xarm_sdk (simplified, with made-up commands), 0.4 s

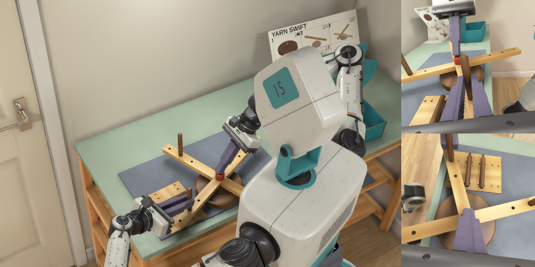R 382 -126 863, 17 48 -86, 94 -33 1, 0. L 376 41 869, -14 -94 -30, -99 15 0, 13. Base. Camera -338 911 2284, 43 -56 -71, -77 -63 3
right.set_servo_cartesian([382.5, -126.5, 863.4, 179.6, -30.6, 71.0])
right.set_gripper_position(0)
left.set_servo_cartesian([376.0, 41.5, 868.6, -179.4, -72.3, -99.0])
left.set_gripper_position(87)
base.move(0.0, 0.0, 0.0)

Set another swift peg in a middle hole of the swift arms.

right.set_servo_cartesian([383.0, -127.8, 858.0, 179.9, -30.1, 70.9])
left.set_servo_cartesian([389.2, 41.4, 870.3, -179.9, -71.1, -97.4])
left.set_gripper_position(1)
base.move(-0.1, 0.0, 0.0)
